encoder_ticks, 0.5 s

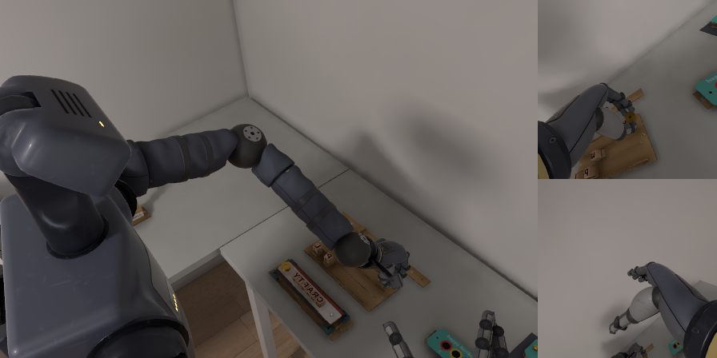R joints -22 35 38 142 -100 32 -117, 418 -276 1305, 50 87 3, 85 -50 20, 96, tips 15 -12 123, 21 106 124, 4 106 125, -13 107 122, -28 104 102. L joints 73 14 -113 77 32 -63 104, 606 50 886, 6 1 -100, -98 -21 -6, 17, tips 15 -28 125, 24 -60 126, 6 -60 125, -10 -42 57, -22 -42 52. Torso joints 831. Camera 145 -516 1878, 24 70 -67, 90 -42 -12
1800,2442,2479,3666,915,2416,711,96,15,-12,123,21,106,124,4,106,125,-13,107,122,-28,104,102,2877,2208,767,2927,2411,1331,3236,17,15,-28,125,24,-60,126,6,-60,125,-10,-42,57,-22,-42,52,831

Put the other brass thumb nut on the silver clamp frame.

1800,2442,2480,3666,914,2418,714,96,15,-12,123,21,106,124,4,106,125,-13,107,122,-28,104,102,2830,2228,761,3155,2370,1060,3463,2,16,-40,122,23,-53,123,6,-56,123,-11,-43,56,-21,-42,52,830
